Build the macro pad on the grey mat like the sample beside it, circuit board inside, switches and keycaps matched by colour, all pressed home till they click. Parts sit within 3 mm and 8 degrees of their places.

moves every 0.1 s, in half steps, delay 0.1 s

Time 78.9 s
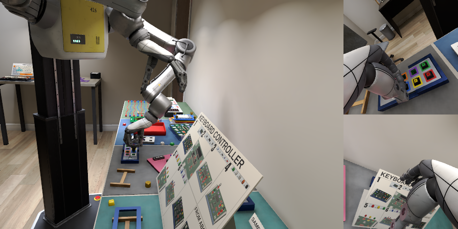C516 R494528434506600499599494486104t509490633i525612635m507613635r489613631e399455387 L462609490496600496596505526000t518457622i520442623m507452569r489454562e513503558

L501504502
L501502502
L498500501
L494500502502500499500
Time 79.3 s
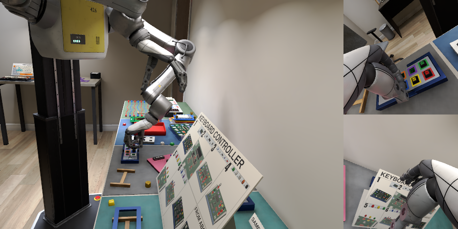C516 R494528434506600499599494486104t509490633i525612635m507613635r489613631e399455387 L462610490496600496596505526000t518457622i520442623m507452569r489454562e513504558

L498500501510500503500
L501502497520502510500
L501508496528502514500e478522455
L501514496532500514500
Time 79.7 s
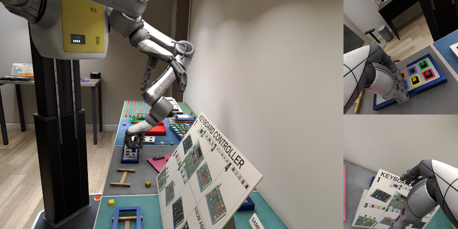C516 R494528434506600499599494486104t509490633i525612635m507613635r489613631e399455387 L462610490492599506596507526000t518457622i520442623m507452569r489454562e511505555

L499518498522500509500
L498524501
hold
hold
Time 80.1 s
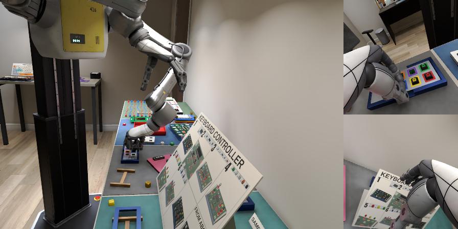C516 R494528434506600499599494486104t509490633i525612635m507613635r489613631e399454387 L462611490486597518596509527000t519457620i520442622m507452569r489454562e508508549

hold
hold
L499506503t500496500i500504499
L499490504497500499500t500499500i500501500
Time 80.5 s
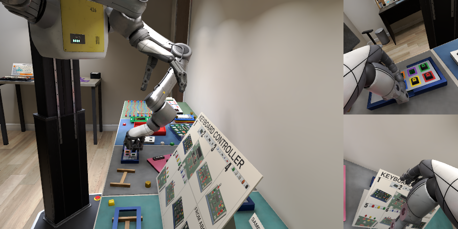C516 R494528434506600499599494486104t509490633i525612635m507613635r489613631e399455387 L462611490486597518596509527000t519457621i520442622m507452569r489454562e508508549

L497482505489500498500t500501500i500500499
L498476507479500494500i500500499
L497472510474500492500i500498500m500500502r500501501e523470537
L498468511474496492500t500501500i500497501m500499504r500502505
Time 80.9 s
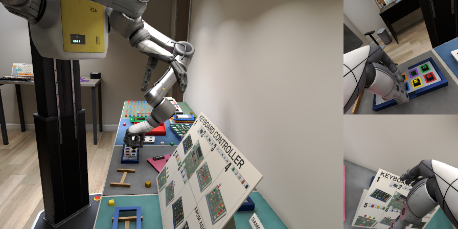C516 R494528433506600500599494486104t509490633i525612635m507613635r489613631e398455387 L462607490490599506596508526000t518458621i520442622m507452569r489455562e512504554

L501462523483480493500t500502501m500501504r500502507
L505460539492462496500i499498501m499500506r500501506
L508472548497452499500m499500506r500500504
L504486549500450500500t500501501m500500506r500500503e510488585
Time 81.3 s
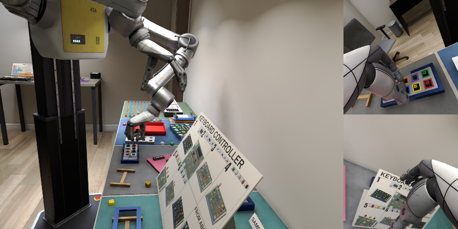C516 R494528433506600500599494486104t509490633i525612635m507613635r489613631e399455387 L463601495493600497590507542000t518459622i519439623m507453575r489457569e516496563

L500492551501448502500e484550639
L499496559500438500500m500500502
L507500570499428498500
L511502575499422498500
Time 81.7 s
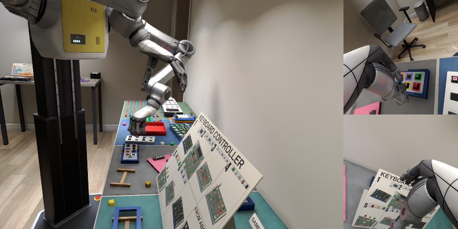C516 R494528434506600500599494486104t509490633i525612635m507613635r489613631e398455387 L464599507495600495562507579000t518460622i519438624m507453580r489457571e508509601

L512506574501422497500
L514514571503424497500
L514522565503430495500
L509530552501444496500
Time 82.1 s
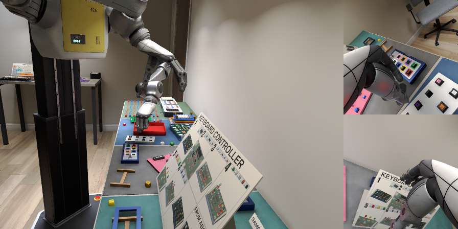C516 R494528434506600499599494486104t509490633i525612635m507613635r489613631e399455387 L467600520497600495520506598000t518460622i519438624m507453580r489457571e489522625

L506532536501462497500
L505522520501480497500
L503512508
hold
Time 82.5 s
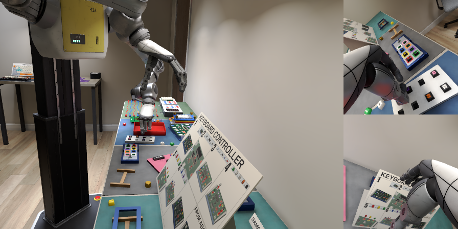C516 R494528434506600499599494486104t509490633i525612635m507613635r489613631e399455387 L468605526500600495497505600000t518460622i519438624m507453580r489457571e470530637

hold
L496514501
L497528503
L497532503
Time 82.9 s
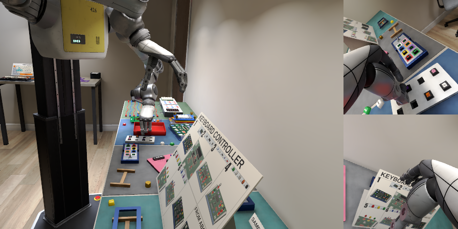C516 R494528434506600499599494486104t509490633i525612635m507613635r489613631e399455387 L468607526500600495497505600000t518460622i519438624m507453580r489457571e468531637

L498524501
L498512501
hold
hold
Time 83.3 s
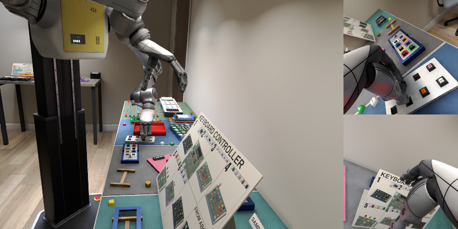C516 R494528434506600499599494486104t509490633i525612635m507613635r489613631e399455387 L468611526500600495497505600000t518460622i519438624m507453580r489457571e467533636

Lt500498500i500501500
Lt501495500i501504500
Lt501495500i501505500
Lt501496500i501505500
Li500501499
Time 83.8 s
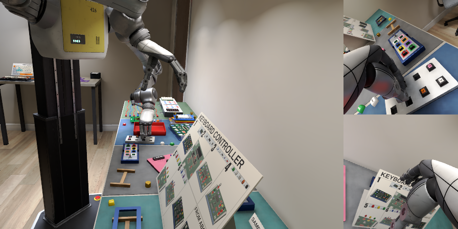C516 R494528434506600499599494486104t509490633i525612635m507613635r489613631e399455387 L468611526500600495497505600000t519456623i520441624m507453580r489457571e467533636

Lt500495498i500504498m500500498r500500498
Lm500500496r500500497
L498498501r500500497
L498494501m500500497r500500497
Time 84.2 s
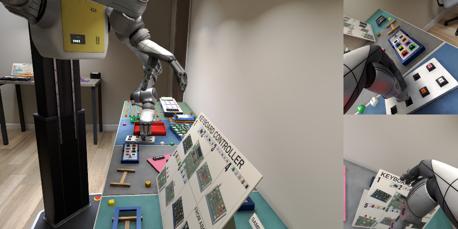C516 R494528434506600499599494486104t509490633i525612635m507613635r489613631e399455387 L468611526500600495497505600000t519455623i519441624m507453577r489457569e467533636

L498490501m500500497r500500497
L498484501i501505498m500500497r500500497
L498476501m500500497r500499498
L497468497500502500500t500495498m500500497r500499498
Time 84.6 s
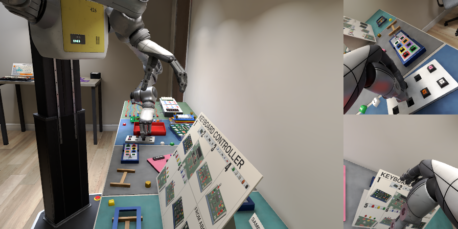C516 R494528434506600499599494486104t509490633i525612635m507613635r489613631e399455387 L468609526500600495497505600000t519455623i519442624m507453573r489456565e467532636

L492462484500518500500i501505497r500499498
L485458469498538501500t501494498r500499498
L480464454498560501500i501506497m500499499
L475474445499574503500r500499499
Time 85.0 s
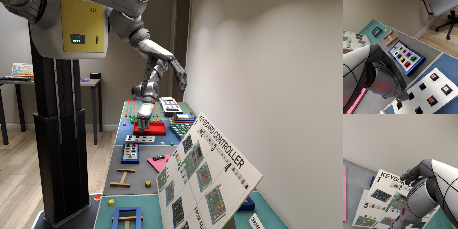C516 R494528434506600499599494486104t509490633i525612635m507613635r489613631e399455387 L465601521499600494521506598000t519455623i520442624m507452571r489455563e483524630

L474484441497578503500m500499498r500499499
L472490442497580505500
L472494444499578504500t500494497
L476496447501574504500e601384282
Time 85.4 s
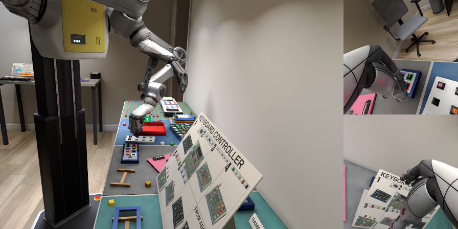C516 R494528434506600499599494486104t509490633i525612635m507613635r489613631e399455387 L460599509494600494569509572000t519455623i519442624m507451569r489454562e510508598

L479504450501568502500e561400283
L481510451501564502500e525440318
L481514458501556502500
L479514469501546504500
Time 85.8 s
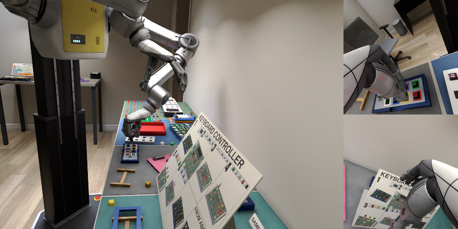C516 R494529433506600499599494486104t509490633i525612635m507613635r489613631e399455387 L457601500492600496591509539000t519455623i519442624m507451569r489454562e517495569

L485512480501530502500
hold
L497500499500504500500
hold
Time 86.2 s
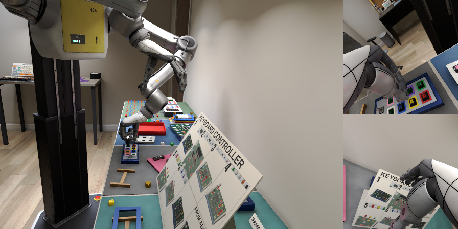C516 R494528434506600499599494486104t509490633i525612635m507613635r489613631e399455387 L454603496490599498597510523000t519455623i519442624m507451569r489454562e515499559

L498500501
L496506501500498500500
L497520503
L497528503500496500500
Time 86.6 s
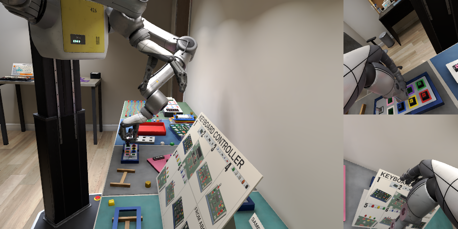C516 R494528433506600499599494486104t509490633i525612635m507613635r489613631e399455387 L454605496490599498597510523000t519455623i519442624m507451569r489454562e514501559

L499522503
L499514503
L499510503
L501506502
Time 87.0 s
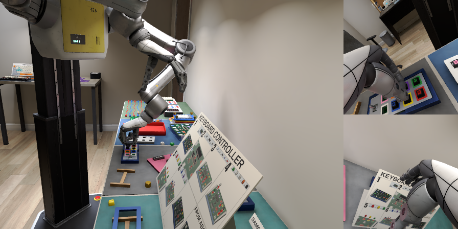C516 R494528434506600499599494486104t509490633i525612635m507613635r489613631e399455387 L454609497489599498596511524000t519455623i519442624m507451569r489454562e513504559

L503502501
L501500502
L496500501
L496500499502500499500
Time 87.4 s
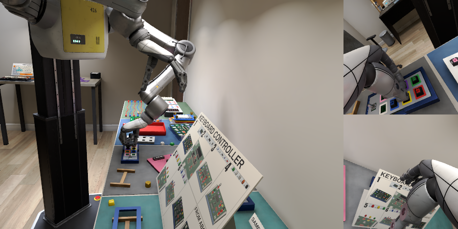C516 R494528434506600499599494486104t509490633i525612635m507613635r489613631e399455387 L455610497490599498596511524000t519455623i519442624m507451569r489454562e513504559

L497502499509502501500e494500477
L499506498520502502500
L501512496529502505500
L499518496529500505500
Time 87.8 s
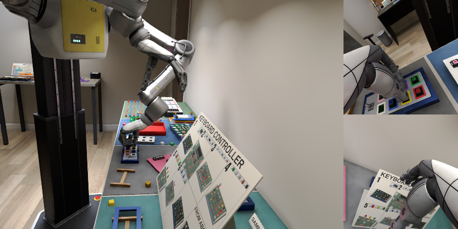C516 R494528434506600499599494486104t509490633i525612635m507613635r489613631e399454387 L454610496489599508597509524000t519456622i520442624m507451569r489454562e512504555

L499522498518500502500t500494498i501507497r500500499
L499526503
hold
hold
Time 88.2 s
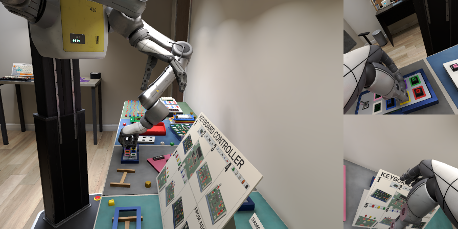C516 R494528434506600499599494486104t509490633i525612635m507613635r489613631e399455387 L454611496487597518596509525000t519456621i520441622m507451569r489454561e509506550

Lt501493500i501506499
hold
L499516503t500496500i500503500
L499500503t500500499i500501500
L499488503496500499500t500501500i499500500
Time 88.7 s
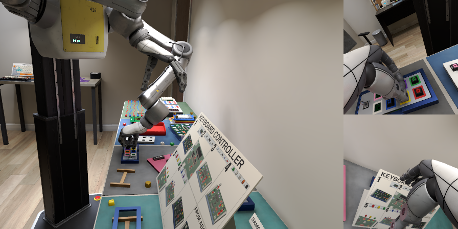C516 R494528434506600499599494486104t509490633i525612635m507613635r489613631e399455387 L454611496487597518596508525000t519456621i520441623m507451569r489454561e509506550

L499482504484500497500t500502500i500499500
L498476507475500494500m500500501r500500501e520470529
L495470510472498493500t500502500i500498500m500500502r500501504e522466533
L495464516477490493500t500502501m500500506r500501506
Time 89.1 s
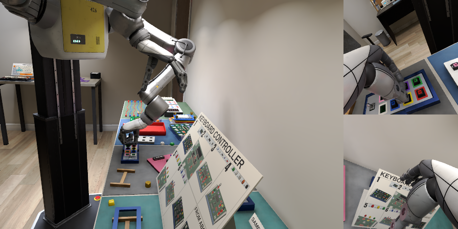C516 R494528433506600499599494486104t509490633i525612635m507613635r489613631e399454387 L455607496490599504597508524000t518458621i520440623m507451570r489454562e513500555

L496460531487472494500t499502501i499498501m500500506r500501506
L494464544495458497500r500501505e520472578
L486476551498450501500m500502505r500501504e497538640
L484488554501448502500t500501500r500501503e467590682
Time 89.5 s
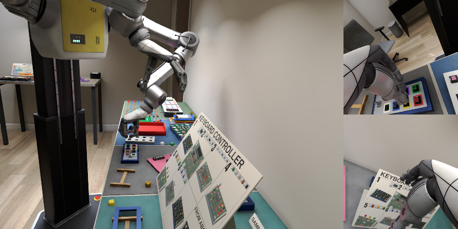C516 R494528433506600500599494486104t509490633i525612635m507613635r489613631e399454387 L454600502493600497590507543000t518460622i519438624m507452576r489456569e517494564

L487496561500440500500m499501504e434604698
L490500569499430498500e397606706
L490502575501424497500e364600704
L490504577501420497500e341584685
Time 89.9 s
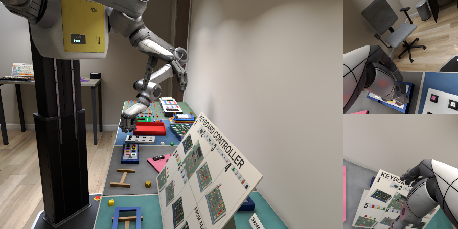C516 R494528434506600499599494486104t509490633i525612635m507613635r489613631e399454387 L451599516495600495557507582000t518460622i519437624m506454580r489456571e498518614

L492508575501422496500m500499500e328568658
L492516575501424496500
L493526566503434497500
L494534551503450497500
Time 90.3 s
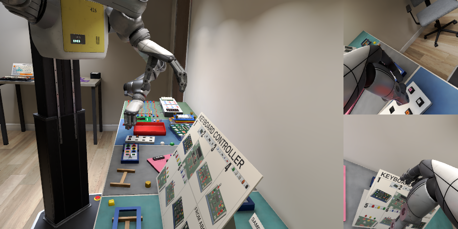C516 R494528434506600499599494486104t509490633i525612635m507613635r489613631e399455387 L450600529498600494515506599000t518460622i519437624m507453580r489456571e473527636

L496532531503468497500
L499520517
hold
hold
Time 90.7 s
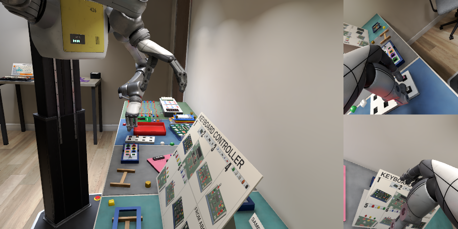C516 R494528434506600499599494486104t509490633i525612635m507613635r489613631e399455387 L450605534500600495496505600000t518460622i519437624m507453580r489456571e453532645

hold
hold
L496514501
L496530501
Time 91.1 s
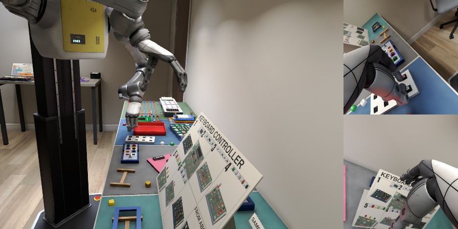C516 R494528434506600499599494486104t509490633i525612635m507613635r489613631e399455387 L450605534500600495496505600000t518460622i519437624m507453580r489456571e453532645

L498532501
L500524500
L498512501
hold
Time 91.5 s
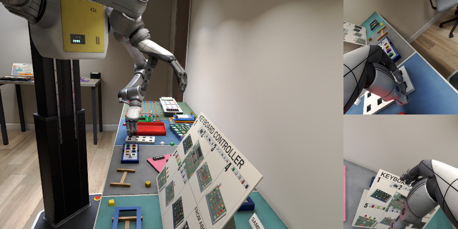C516 R494528434506600499599494486104t509490633i525612635m507613635r489613631e399455387 L450611534500600495496505600000t518460622i519437624m507453580r489456571e451534644

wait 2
Lt500498501i500504500
Lt501496501i501505500
Lt501496500i501506499
Lt500499499i500502499
